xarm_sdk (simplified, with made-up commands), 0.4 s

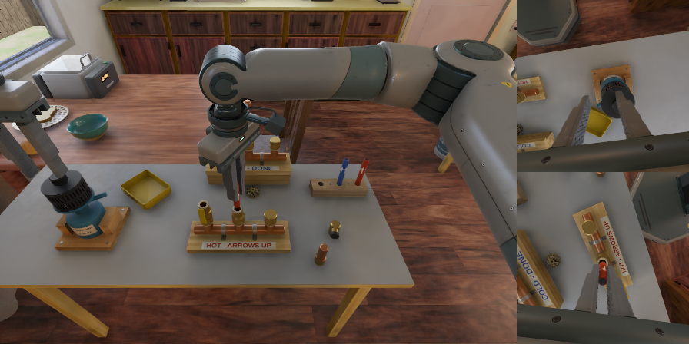R 515 50 175, 0 0 -100, -86 51 0, 13. L 497 410 258, 0 0 -100, 0 100 0, 45. Base. Head 0 43. Camera 138 2 589, 73 0 -69, 0 -100 0
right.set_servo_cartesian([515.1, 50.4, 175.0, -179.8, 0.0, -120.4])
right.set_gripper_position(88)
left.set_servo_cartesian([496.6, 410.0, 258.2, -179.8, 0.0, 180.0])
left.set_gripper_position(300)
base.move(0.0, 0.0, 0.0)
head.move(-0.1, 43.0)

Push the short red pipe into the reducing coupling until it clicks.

right.set_servo_cartesian([515.0, 49.9, 153.3, -179.8, 0.0, -120.4])
right.set_gripper_position(0)
